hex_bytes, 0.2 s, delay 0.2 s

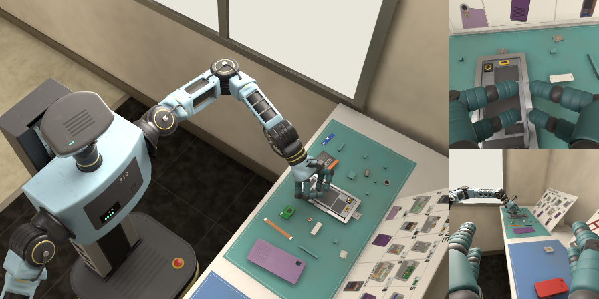R -305 1001 212, 79 7 61, 61 -10 -78, 112, tips 19 -66 131, 19 66 131, -19 66 131, -19 -66 131. L 254 1232 685, 53 68 -51, -70 0 -72, 10, tips 19 13 109, 19 -13 109, -19 -13 109, -19 13 109. Base. Camera 1290, -2 82 57, 100 3 0

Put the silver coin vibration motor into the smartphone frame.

8008008008008008000008008008008008008008008008008008008007E78958887C2808832E88800800800800800800800800800800800800800800800
